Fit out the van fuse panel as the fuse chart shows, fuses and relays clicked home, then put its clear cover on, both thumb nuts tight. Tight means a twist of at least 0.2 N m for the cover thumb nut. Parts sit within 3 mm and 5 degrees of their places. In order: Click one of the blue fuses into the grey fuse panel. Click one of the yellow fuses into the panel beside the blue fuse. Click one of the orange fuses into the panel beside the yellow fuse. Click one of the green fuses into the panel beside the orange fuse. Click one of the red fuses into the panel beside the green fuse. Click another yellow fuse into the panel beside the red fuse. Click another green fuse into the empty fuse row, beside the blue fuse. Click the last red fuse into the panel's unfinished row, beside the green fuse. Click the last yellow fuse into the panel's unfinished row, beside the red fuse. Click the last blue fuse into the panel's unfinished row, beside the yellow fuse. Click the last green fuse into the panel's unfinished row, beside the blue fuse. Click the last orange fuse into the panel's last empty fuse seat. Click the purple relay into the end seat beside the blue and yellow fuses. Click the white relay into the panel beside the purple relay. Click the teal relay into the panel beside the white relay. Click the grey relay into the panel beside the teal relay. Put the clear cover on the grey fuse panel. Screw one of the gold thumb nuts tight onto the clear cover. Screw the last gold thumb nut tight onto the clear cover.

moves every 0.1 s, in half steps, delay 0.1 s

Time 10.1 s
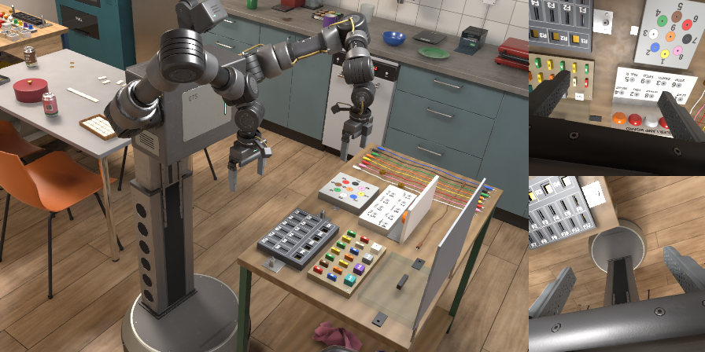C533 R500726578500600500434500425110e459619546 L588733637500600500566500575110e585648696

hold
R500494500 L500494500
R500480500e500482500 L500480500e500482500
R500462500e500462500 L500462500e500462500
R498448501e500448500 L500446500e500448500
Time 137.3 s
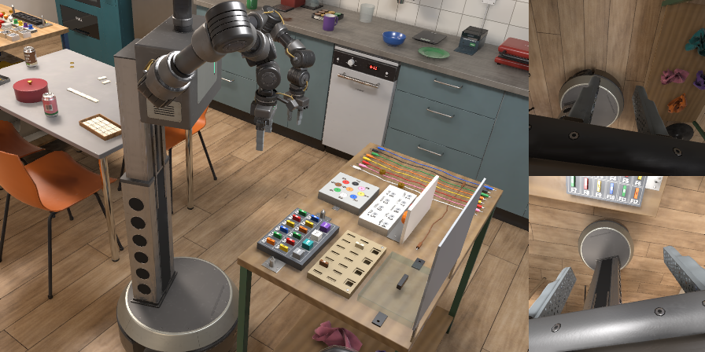C533 R514711617500600500481500402110e490608570 L546782787500600500576500435042e510681824

B500500546
L501500497 B500500540
B500500533
R499500498 B500500527
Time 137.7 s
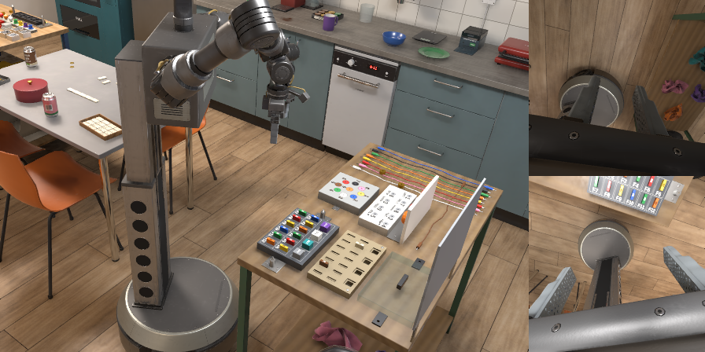C533 R521711627500600500492500400110e500608576 L534782799500600500583500444042e496681831

L502500499500502500500 B500500520
R498500496 B500500513
L501498497 B500500506
L501498497 B506500502
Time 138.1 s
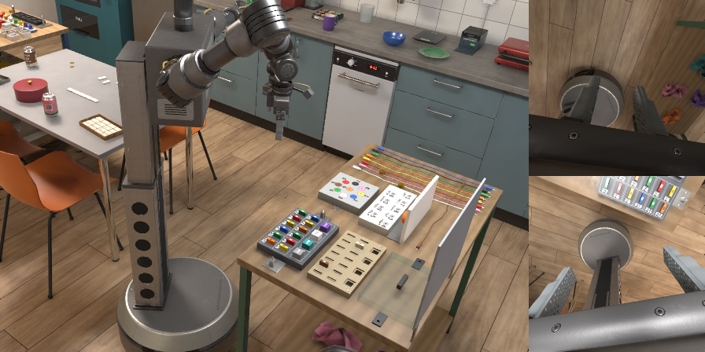C533 R524711632500600500498500400110e507608581 L528782805500600500585500448042e486681835

B518500500
B534500500
B547500500
B555500500
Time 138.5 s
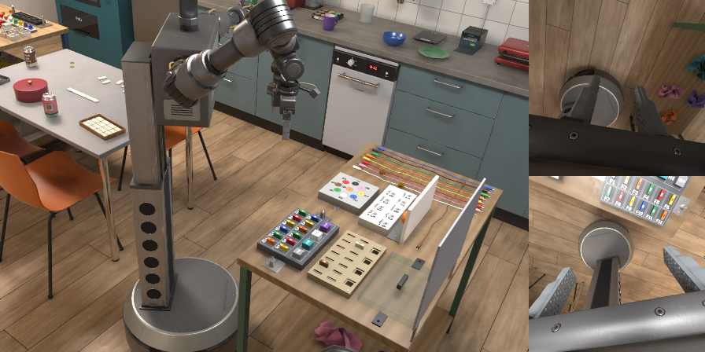C533 R535710631501600500498500400110e520608580 L539781804500600500585500448042e498681835

B555500499
B549500499
B539500500
B524500500
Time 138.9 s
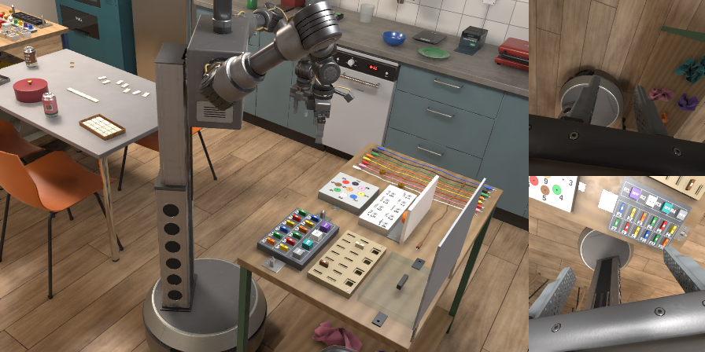C533 R559711631500600500498500400110e541608580 L562782804499600500585501448042e519681834

B509500499
B501500494
B499500485
B499500475
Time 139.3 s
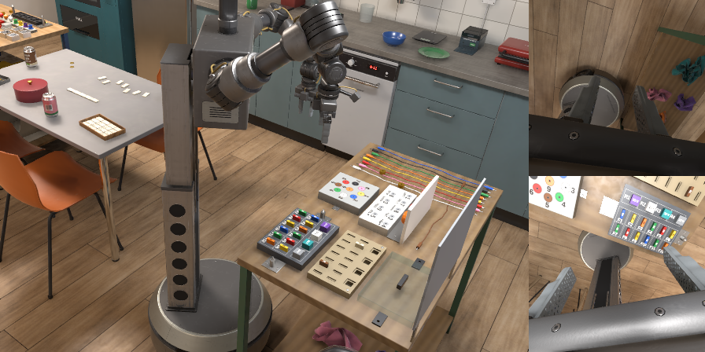C533 R559711630500600500497500400110e542608580 L565782803500600500585500447042e522681834

R503502496 L504500495 B500500465
B500500457
B500500450
R498500496 B500500443
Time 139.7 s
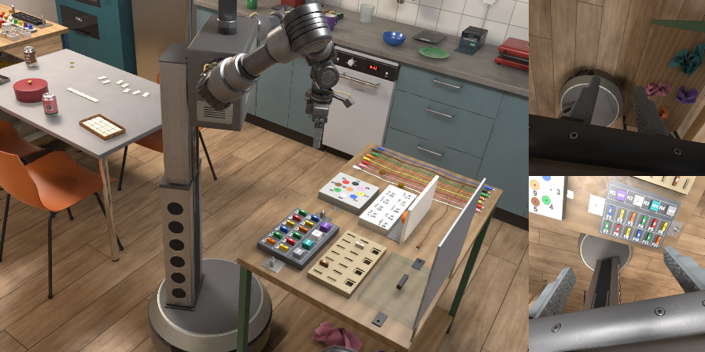C533 R553711620500600500486500401110e532608573 L577782791500600500579500438042e536681828

L497498499 B500500435
B500500430
R499500498 B500500425
B500500421
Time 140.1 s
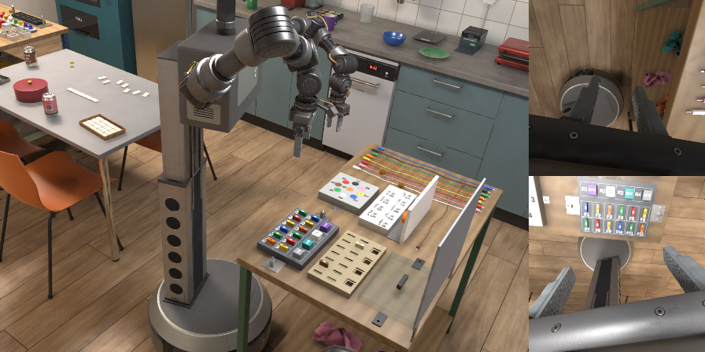C533 R537711603500600500465500406110e504608560 L598782764500600500563500422042e569682807

L501500497 B500500418
B500500416
B500500416
B500500415
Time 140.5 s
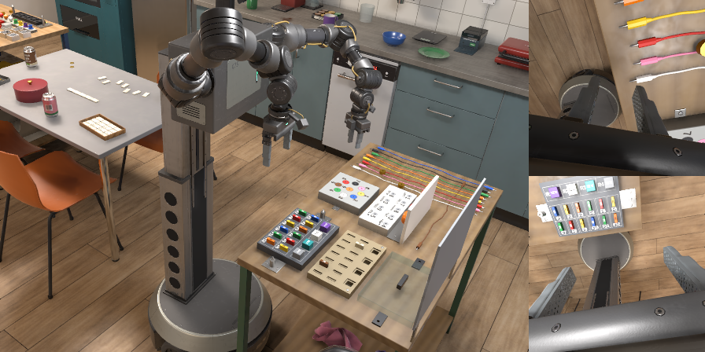C533 R515711588500600500443500418110e473608554 L614782729500600500542500409042e596682778

B500500417
B500500418
B500500423
B500500426
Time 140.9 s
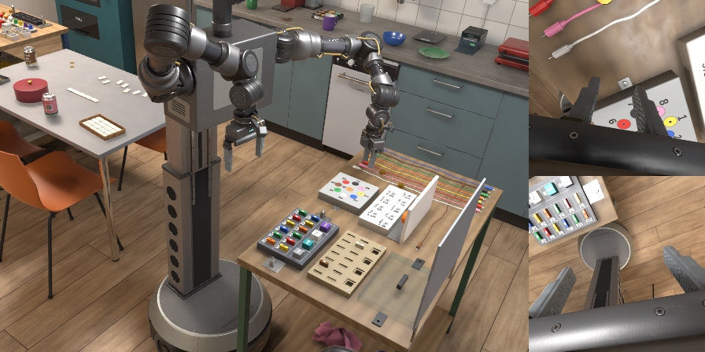C533 R491711579500600500425500433110e443608556 L621782693500600500520500402042e615682745

B500500431
B500500438
L501500502 B500500444
B500500451
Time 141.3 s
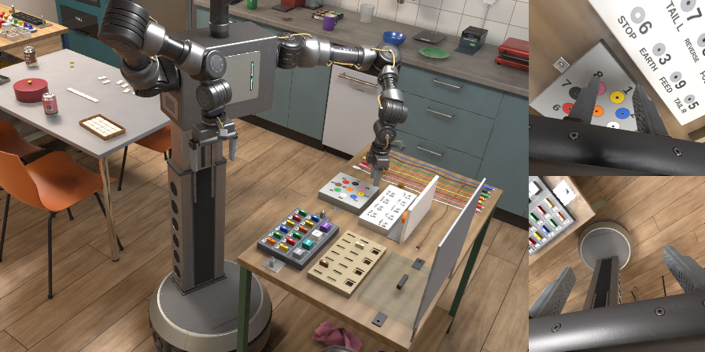C533 R471711576500600500414500449110e419608563 L620782664500600500501500400042e624682716

L502500504 B500500460
B500500469
R503500501 B500500478
B500500487
